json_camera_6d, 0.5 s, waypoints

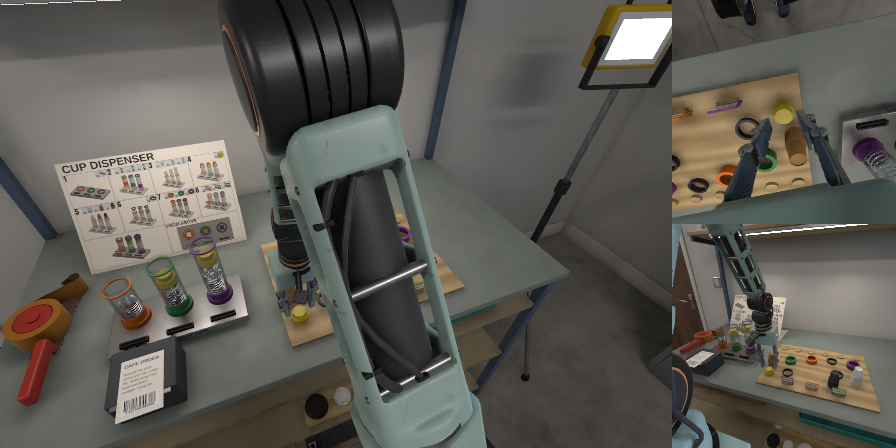R -86 181 745, -6 68 74, -90 28 -32, 46. Base. Camera 692, 0 -76 -65
{"arm": {"position": [-0.086, 0.181, 0.745], "rotation": [0.425, 0.683, -0.594, -0.903, 0.280, -0.325], "gripper": 0.046}, "base": [0.000, 0.000, 0.000]}

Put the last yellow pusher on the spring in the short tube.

{"arm": {"position": [-0.086, 0.194, 0.755], "rotation": [0.425, 0.683, -0.594, -0.903, 0.279, -0.326], "gripper": 0.046}, "base": [0.000, 0.000, 0.000]}
